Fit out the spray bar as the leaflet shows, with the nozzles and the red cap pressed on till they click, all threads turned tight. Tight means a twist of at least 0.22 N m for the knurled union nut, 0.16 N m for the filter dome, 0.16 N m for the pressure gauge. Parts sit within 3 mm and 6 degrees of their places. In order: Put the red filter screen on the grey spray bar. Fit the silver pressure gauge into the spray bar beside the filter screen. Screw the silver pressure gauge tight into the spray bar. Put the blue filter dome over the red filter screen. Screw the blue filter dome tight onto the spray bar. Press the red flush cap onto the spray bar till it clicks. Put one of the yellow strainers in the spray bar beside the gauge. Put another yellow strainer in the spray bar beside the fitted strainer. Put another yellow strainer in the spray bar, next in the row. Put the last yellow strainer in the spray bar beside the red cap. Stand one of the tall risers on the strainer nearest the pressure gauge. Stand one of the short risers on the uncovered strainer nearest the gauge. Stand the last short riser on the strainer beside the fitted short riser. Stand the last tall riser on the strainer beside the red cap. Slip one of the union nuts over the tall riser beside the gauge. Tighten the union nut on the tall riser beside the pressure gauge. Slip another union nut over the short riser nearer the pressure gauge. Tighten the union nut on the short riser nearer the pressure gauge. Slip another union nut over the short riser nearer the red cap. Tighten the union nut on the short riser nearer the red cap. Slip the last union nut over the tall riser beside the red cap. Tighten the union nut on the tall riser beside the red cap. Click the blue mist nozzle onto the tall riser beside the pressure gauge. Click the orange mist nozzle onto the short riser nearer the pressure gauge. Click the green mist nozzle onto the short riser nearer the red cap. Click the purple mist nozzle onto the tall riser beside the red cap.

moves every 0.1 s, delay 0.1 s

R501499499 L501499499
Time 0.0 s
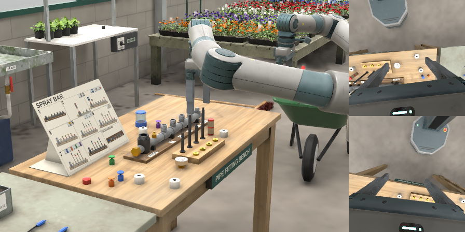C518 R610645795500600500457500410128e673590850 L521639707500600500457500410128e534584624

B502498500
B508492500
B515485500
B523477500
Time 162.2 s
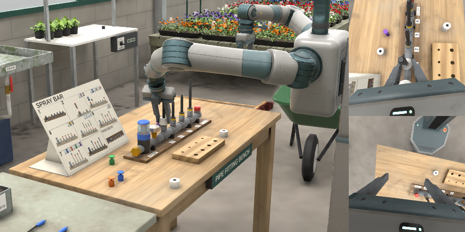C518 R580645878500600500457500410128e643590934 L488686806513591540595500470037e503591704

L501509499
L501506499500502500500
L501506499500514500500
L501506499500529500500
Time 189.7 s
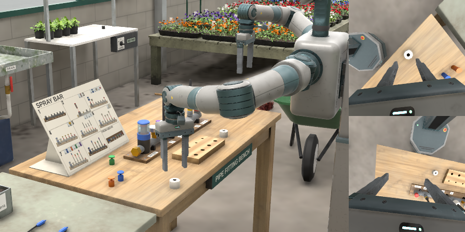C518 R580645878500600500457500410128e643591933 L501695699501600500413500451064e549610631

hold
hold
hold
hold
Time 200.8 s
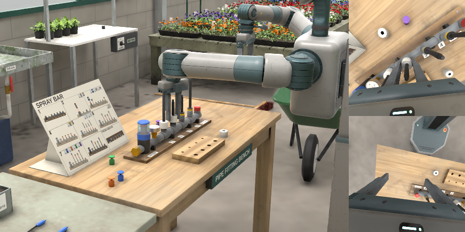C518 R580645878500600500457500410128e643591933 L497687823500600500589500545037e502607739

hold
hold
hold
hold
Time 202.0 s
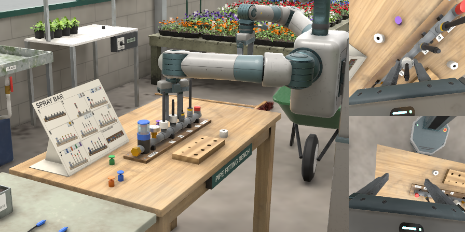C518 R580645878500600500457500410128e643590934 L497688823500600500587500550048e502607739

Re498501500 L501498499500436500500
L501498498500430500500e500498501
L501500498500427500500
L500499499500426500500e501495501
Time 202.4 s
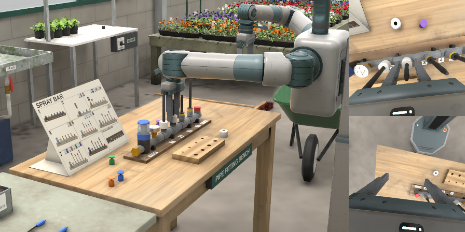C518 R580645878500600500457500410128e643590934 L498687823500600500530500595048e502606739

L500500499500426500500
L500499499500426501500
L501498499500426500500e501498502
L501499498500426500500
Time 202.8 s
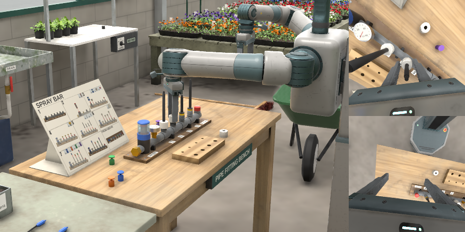C518 R580645878500600500457500410128e643590934 L497688823500600500441500581048e502605739

L501499498500426500500
L500498499500426500500e501496503
L501498499500426500500
L501499499500426500500
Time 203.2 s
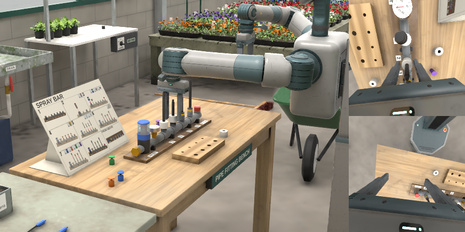C518 R580645878500600500457500410128e643591933 L497687823500600500402500522048e502604739

L501499498500426500500
L500499498500426500500e500499502
L500499498500426500500
L500499499500426500500e501495504
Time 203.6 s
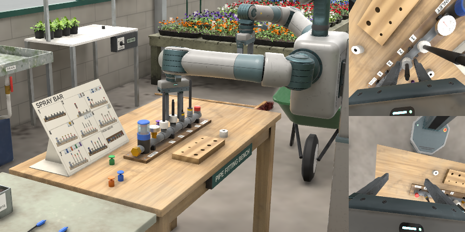C518 R580645878500600500457500410128e643590934 L497687823500600500418500442048e502603739

L501500499500426500500
L501499499500426500500
L500498499501426500500e501495503
L500499498501426500500
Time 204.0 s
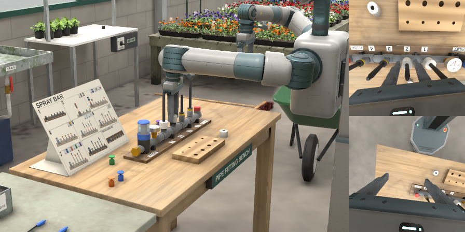C518 R580645878500600500457500410128e643591934 L497687823500600500487500401048e503602740

L501499498501430500500
L501499499500439500500
L501499499500454500460
L500499499500472500460
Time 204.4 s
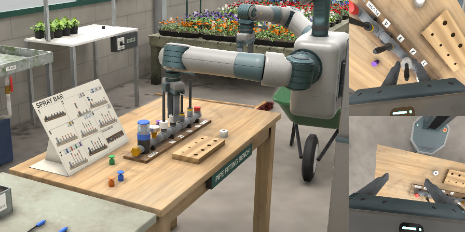C518 R580645878500600500457500410128e643591933 L497687823500600500555500416037e503600740

L500499498500487500490
L501499498500495500490
L501500498500499500490
hold
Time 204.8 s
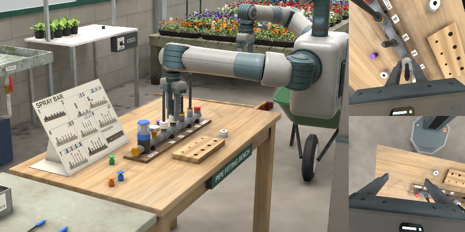C518 R580645878500600500457500410128e643591933 L497687823500600500564500423036e503600740

L501500498500506500500
L501500498500519500500e500500502
L501501498500536500500
L501501498500553500500
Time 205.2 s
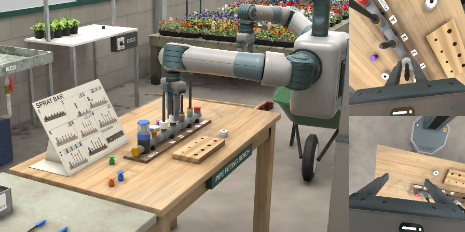C518 R580645878500600500457500410128e643591934 L497687823500600500551500414036e503600740

L501501498500565500500
L501501498500571500500e500506502
L501501498500574500500
L501501498500575500500
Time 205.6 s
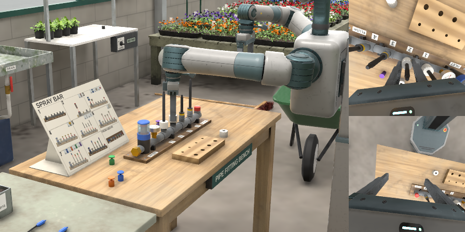C518 R580645878500600500457500410128e643591934 L497688823500600500479500402036e503602740

L501501498500575500500e500505502
L501501498500575500500
L501501498500575500500
L501501498500575500500e500505501
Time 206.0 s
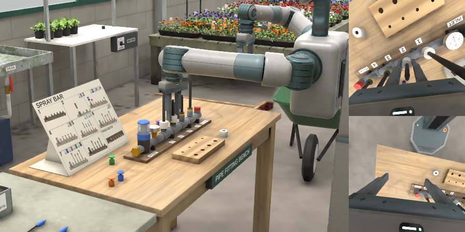C518 R580645878500600500457500410128e643591933 L497688823500600500413500450036e502603740

L501501498500575500500
L501501498500574500500
L501501498500574500500e500505503
L501501498500575500500
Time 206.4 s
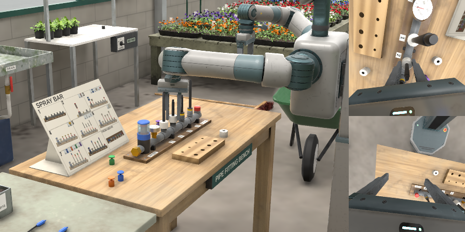C518 R580645878500600500457500410128e643591933 L497688823500600500405500530036e502604739

L501501498500575500500
L501501498500575500500e500504503
L501501498500575500500
L501501498500575500500
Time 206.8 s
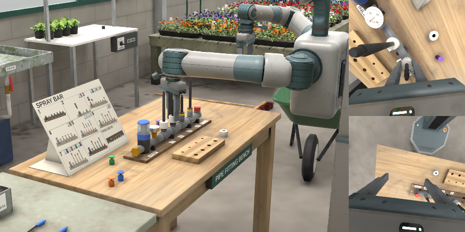C518 R580645878500600500457500410128e643591934 L497688823500600500458500591036e502605739

L501501498500575500500e500506501
L501501498500575500500
L501501498500575500500e500504501
L501501498500574500500
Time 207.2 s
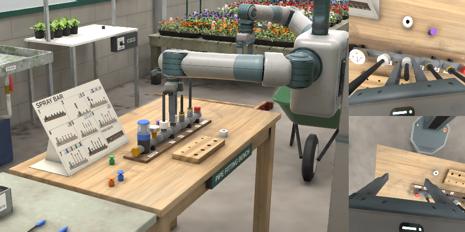C518 R580645878500600500457500410128e643590934 L497688823500600500539500592036e502606739

L501501498500570500500
Re499500499 L501501498500562500500e500503502
L501501498500548500500
L501501498500529500500
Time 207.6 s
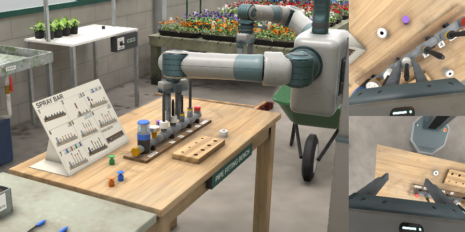C518 R580645878500600500457500410128e643590934 L497688823500600500589500545036e502607739

hold
hold
L501501498500502500500
hold
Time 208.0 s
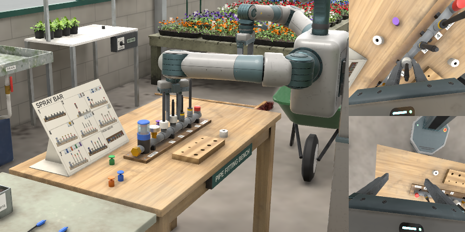C518 R580645878500600500457500410128e643590933 L497688823500600500594500534036e502607739

hold
L501501498500500500512
hold
L500500499500499500500
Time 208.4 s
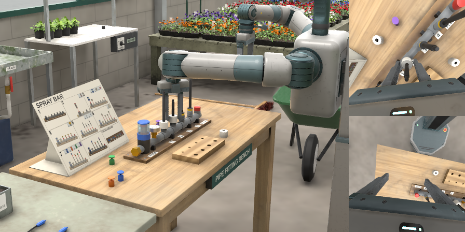C518 R580645878500600500457500410128e643590933 L497688823500600500594500534048e502607739

L500498500500488500500
L501498500500473500500
L501498499500455500500e500499502
Re497504500 L501498499500441500500
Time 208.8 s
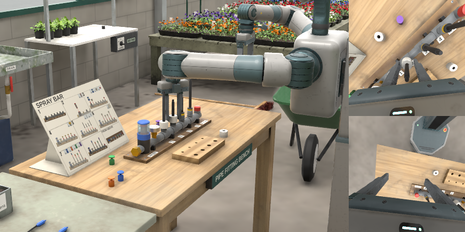C518 R580645878500600500457500410128e643590934 L498688823500600500583500556048e502607739

L500498498500432501500e500498500
L501499499500428501500e501497502
L500498499500427501500
L501499499500426500500
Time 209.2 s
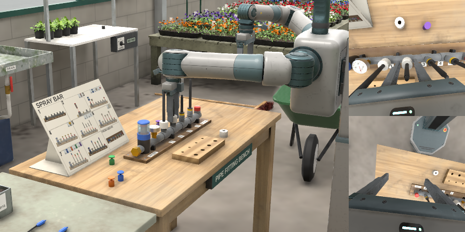C518 R580645878500600500457500410128e643591934 L497688823500600500520500598048e502606739

L501499498500426500500e500498501
Re498500500 L500499498501426500500
L500499498500426500500e501496502
Re499504500 L501500498500426500500
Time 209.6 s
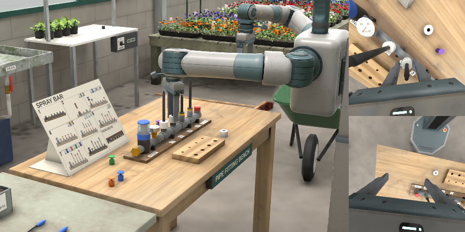C518 R580645878500600500457500410128e643591934 L497688823500600500441500581048e502605739

L501498500500426500500
L501497500500426500500
L501500498500426500500
L500500498500426500500
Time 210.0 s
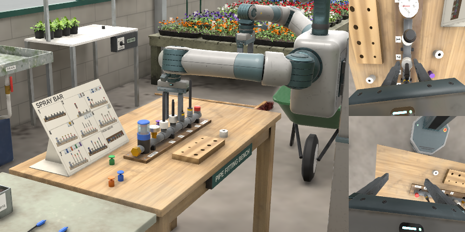C518 R580645878500600500457500410128e643591934 L498688823500600500401500511048e502603740

L500499498500426500500
L500499499500426500500e501497503
L501499499500426500500
L501499499500426500500
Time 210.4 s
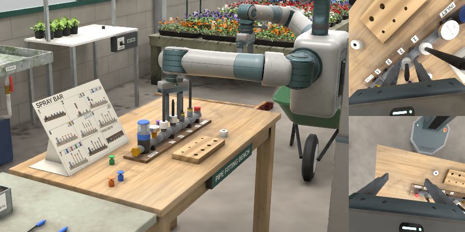C518 R580645878500600500457500410128e643591934 L497688823500600500425500434048e503603740

L501499499501426500500
L500499499501426500500e500498501
L500499498500426500500
L500499499500427500500e501495504
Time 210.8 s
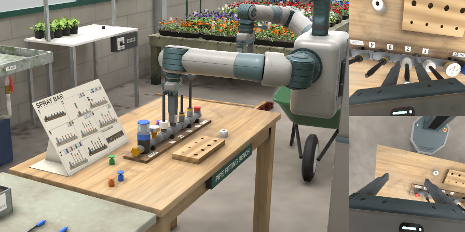C518 R580645878500600500457500410128e643590934 L497688823500600500508500400048e503602740

L501499499500434500500
L501499499500445500460
L501499499500463500460
L501499498500480500463
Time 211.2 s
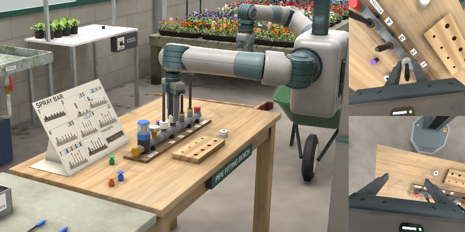C518 R580645878500600500457500410128e643591934 L497688823500600500561500421037e503601740

hold
hold
hold
L501500498500502500500
L501500498500513500500
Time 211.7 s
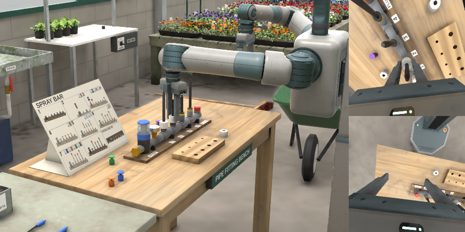C518 R580645878500600500457500410128e643591934 L497688823500600500564500423037e503601740

L501500498500527500500e500503501
L501501498500545500500
L501501498500559500500e500504501
L501501498500569500500
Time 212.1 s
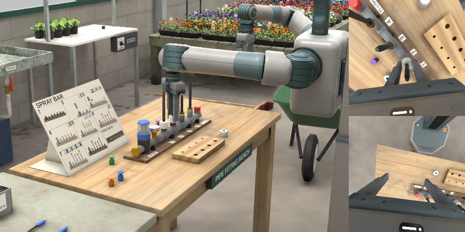C518 R580645878500600500457500410128e643590934 L497688823500600500537500407037e503601740

L501501498500573500500
L501501498500574500500e500505502
L501501498500575500500
L501501498500575500500
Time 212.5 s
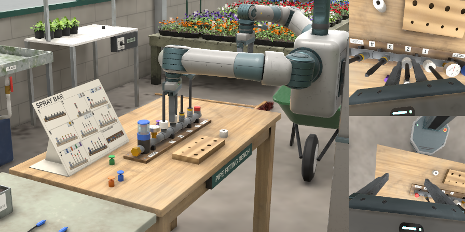C518 R580645878500600500457500410128e643591934 L497688823500600500459500409037e503602740

L501501498500575500500e500505502
L501501498500575500500
L501501498500575500500
L501501498500575500500e500505502
